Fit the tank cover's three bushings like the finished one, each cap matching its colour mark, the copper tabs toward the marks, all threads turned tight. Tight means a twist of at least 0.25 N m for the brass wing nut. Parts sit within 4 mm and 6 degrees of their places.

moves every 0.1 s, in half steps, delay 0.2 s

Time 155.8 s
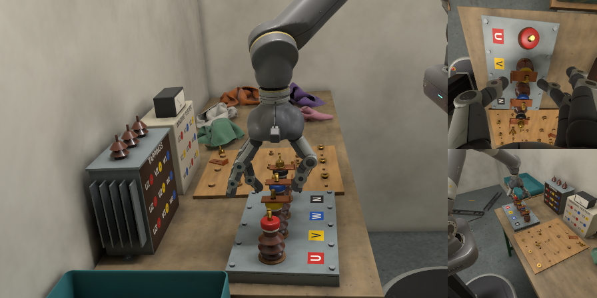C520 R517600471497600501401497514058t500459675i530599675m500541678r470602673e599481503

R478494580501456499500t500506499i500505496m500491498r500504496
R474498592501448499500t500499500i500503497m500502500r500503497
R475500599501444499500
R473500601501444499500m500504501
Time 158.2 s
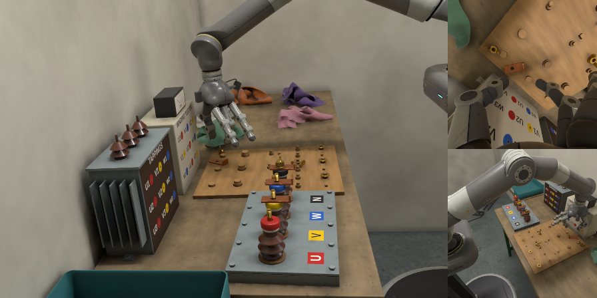C520 R483616590501600500563500422054t500460676i530624657m500538678r470624657e571506576

R499514501
R500506500
hold
hold
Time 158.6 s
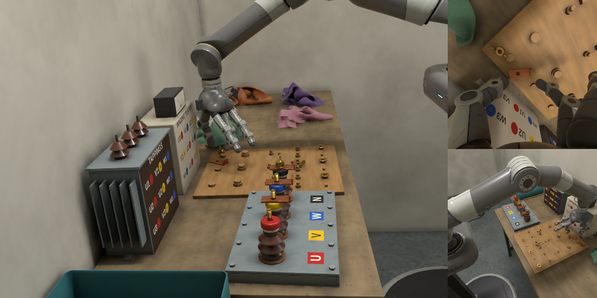C520 R483621592500600500566500425054t500460676i530624657m500538678r470624657e570508577

R503510500
R503520500
R503532500
R501538499
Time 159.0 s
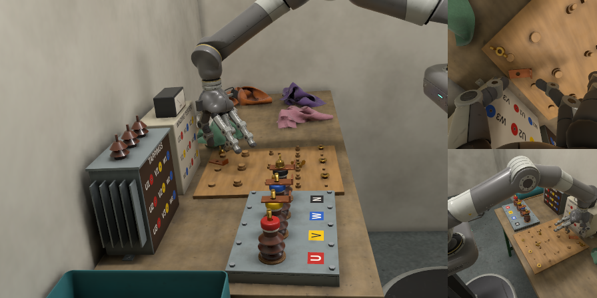C520 R483623592500600500566500425054t500460676i530624657m500538678r470624657e570509577

R500534500
R500526500
R500518500
R500510500t500504500m500496500
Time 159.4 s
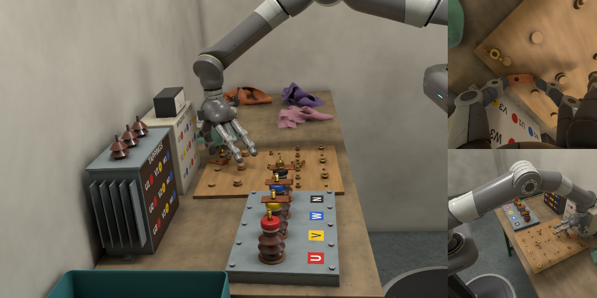C520 R483630592500600500566500425054t500460676i530624657m500538678r470624657e568513578

R500506500t500505500m500495500
Rm500495500
Rt500505500m500495500
Rt500505500m500499500
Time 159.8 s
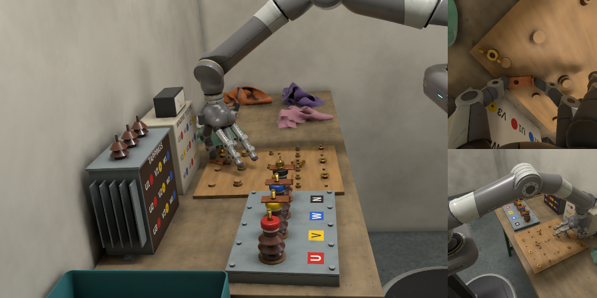C520 R483632592500600500566500425048t500463676i530624657m500534678r470624657e568514578

Rt500503500i500500501m500495499r500500501
Rt500509498i500496504m500484496r500496504
Rt500516495i500493506m500474492r500493506
Rt500518494i500493506m500473491r500493506
Rt500519494i500492506m500473491r500492506
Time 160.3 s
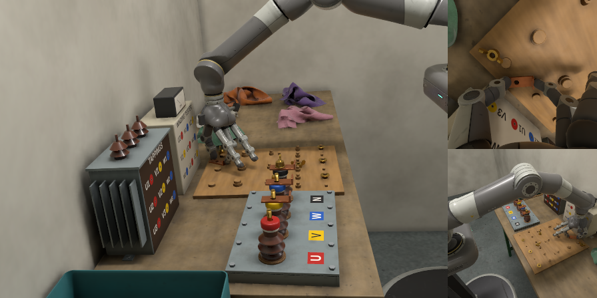C520 R483632592500600500566500425044t500465676i530622660m500532678r470622660e568514578

Ri500492506m500474492r500492506
R500500500t500520494i500492506r500492506
R500488500i500492505r500492505e498494491
R500472497i500492505r500492505
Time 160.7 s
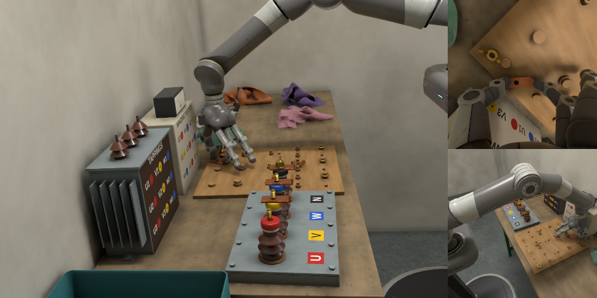C520 R483632592500600500566500425043t500465676i530612667m500532677r470612667e568514578

R503446486500498500500i500492505r500492505
R507424472i500492505r500492505
R509414454500496500500
R512414440501492499500
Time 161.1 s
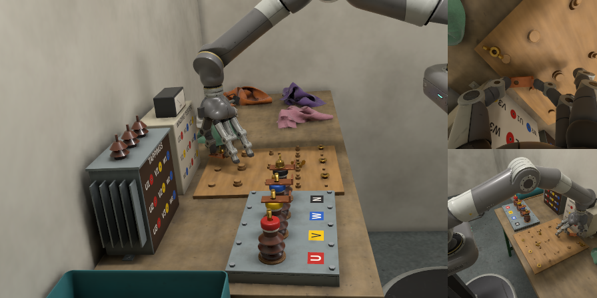C520 R484621589499600500567500426043t500465676i530603673m500532677r470603673e571506575

R516420428501492499500
R516424423500492500500
R517430419499492499500
R518434416500490497500
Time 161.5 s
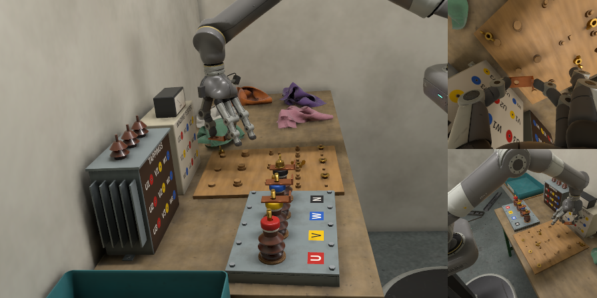C520 R487603574499600501571501430043t500465676i530600675m500532677r470599675e577491568

R519448409501490499500
R521464402500490500500
R520480397500490500500
R521494396499488499500
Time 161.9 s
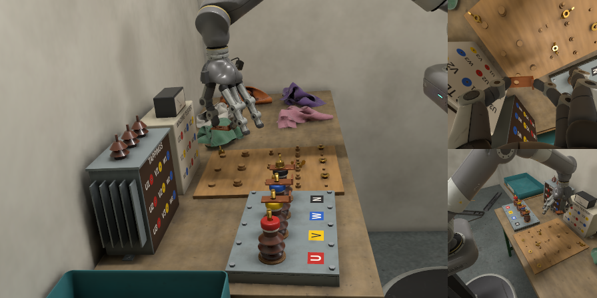C520 R492592553499600501576502435043t500465676i530599675m500532677r470599675e582482559

R523500395499488499500
R523500395500488500500
R521498393500488500500
R523500395500488500500
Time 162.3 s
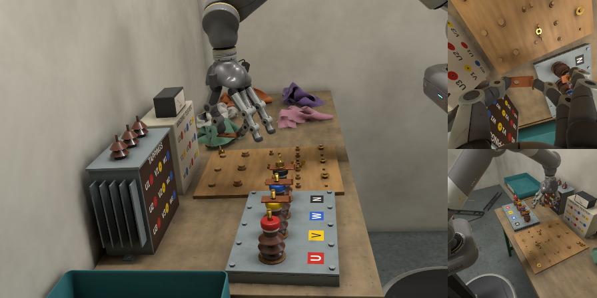C520 R497591530499600501582501443043t500465676i530599675m500532677r470599675e584479550

R521500396500490500500
R523498395500490500500
R523500395500488500500
R523500395500488500500
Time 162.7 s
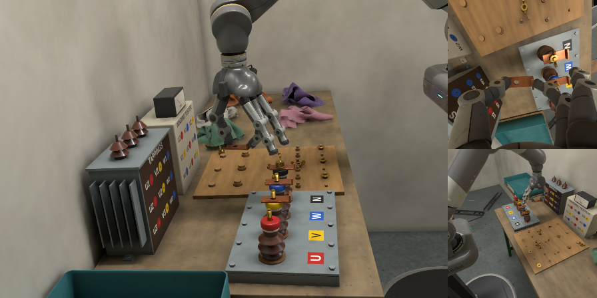C520 R502591506499600501587502450043t500465676i530599675m500532677r470599675e585479540

R523500395500488500500
R523500395500488500500
R523500395500488500500e502516443
R523498395499490501500
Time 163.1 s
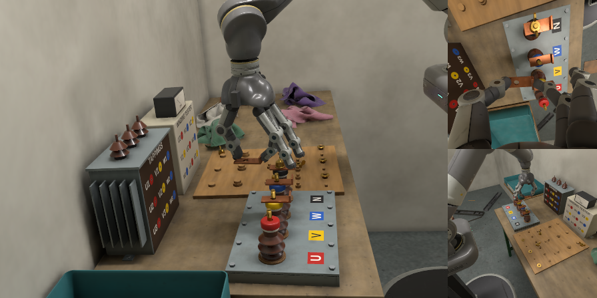C520 R507591483499600502591502458043t500465676i530599675m500532677r470599675e584482530

R521500396500490503500
R519502403501488501500
R517510419500490500500
R512518437499494501500
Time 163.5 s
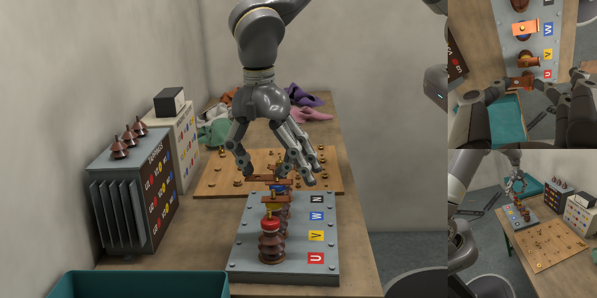C520 R512591459498600502594503466043t500465676i530599675m500532677r470599675e585487517

R509522462499496501500
R506522480
R502516493
R499508499
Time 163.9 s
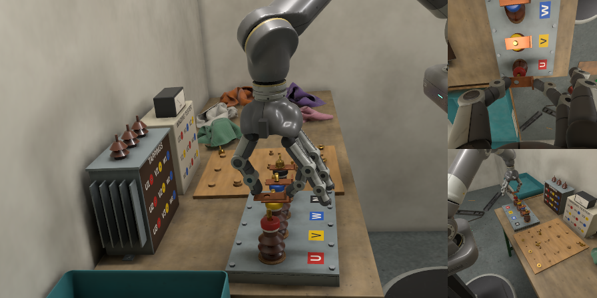C520 R514596450498600502595503469043t500465676i530599675m500532677r470599675e584492511

R500504500
hold
hold
hold
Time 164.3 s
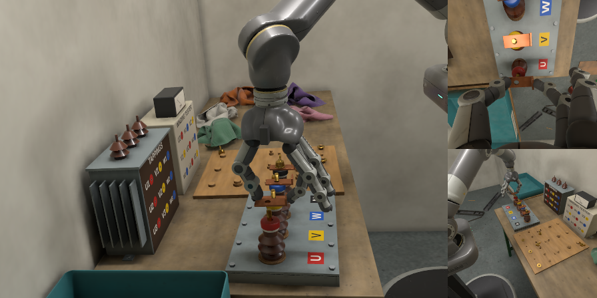C520 R514597449498600502595503469043t500465676i530599675m500532677r470599675e583492511

R500500503499500501500
R501502504496500501500
R503504503496500501500
R501504501497500503500
R501508501
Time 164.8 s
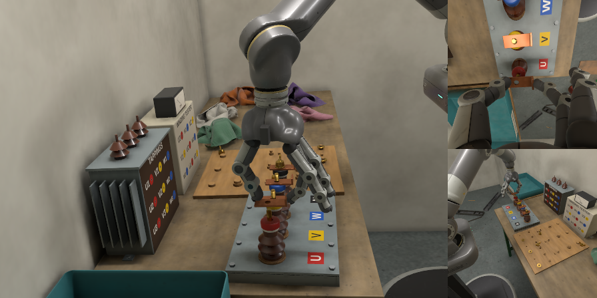C520 R514598450497600500595503469043t500465676i530599675m500532677r470599675e583491512

R501514501
R499522501m500475493
R499526501
R500524500
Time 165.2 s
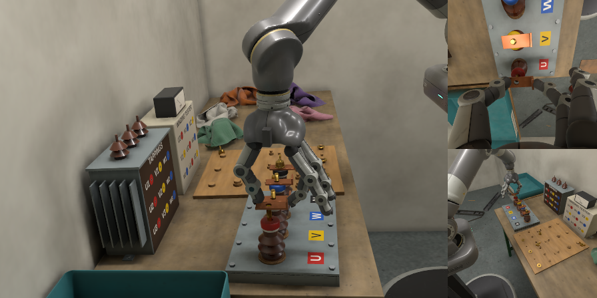C520 R514600450496600499595504469043t500465676i530599675m500532677r470599675e583492512

R501522501
R501516501
R500510500
hold
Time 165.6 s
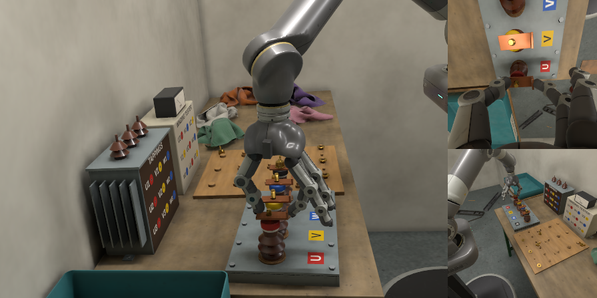C520 R514606450496600499595504469043t500465676i530599675m500532677r470599675e582494512

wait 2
Rt500510497m500487497
R500498500t500500501m500499500
Rt500498500m500501500
R500494500t500497500m500503500
R499486501t500496500m500504500
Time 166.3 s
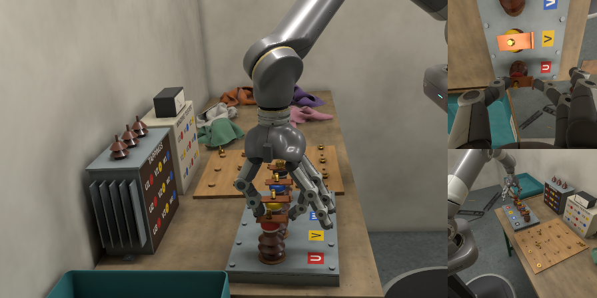C520 R514606450496600499595504469045t500464676i530599675m500532678r470599675e582494512

R500476500t500496500m500504500
R500472500i500508495r500508495
R500474500i500514491m500502500r500514491
R501484501i500515490r500519487
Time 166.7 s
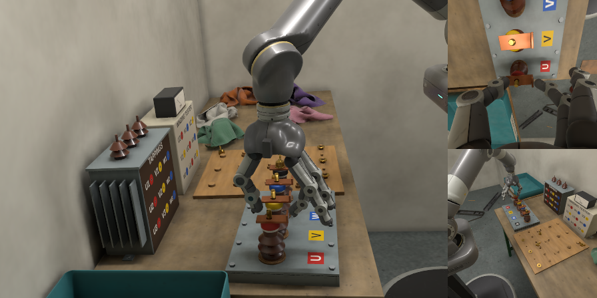C520 R514603450496600499595504469052t500461676i530600675m500536678r470599675e583492512

Ri500515489r500515489
Ri500513490r500512491
Rr500507494
Rm500501501r500504496
